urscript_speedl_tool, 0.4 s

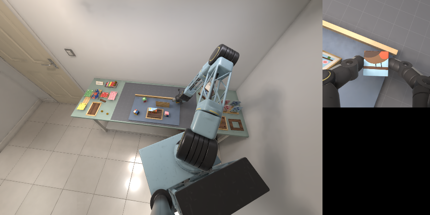R 190 1064 794, -10 86 50, 98 -1 21, 39, tips 0 -33 175, 30 110 168, 0 30 177, -30 112 167. Base. Head -22 57. Camera 1152, 0 84 54, 100 0 0

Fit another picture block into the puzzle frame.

speedl(in_tool([0.038, -0.126, -0.173, -0.07, -0.01, 0.13]), a=5)
rq_move(213)
set_thumb([0.000, 0.000, 0.000])
set_index([0.000, -0.018, 0.012])
set_middle([0.000, 0.000, 0.000])
set_ring([0.000, -0.022, 0.014])
set_base([0.000, 0.000, 0.000])
set_head([0.00, 0.00])
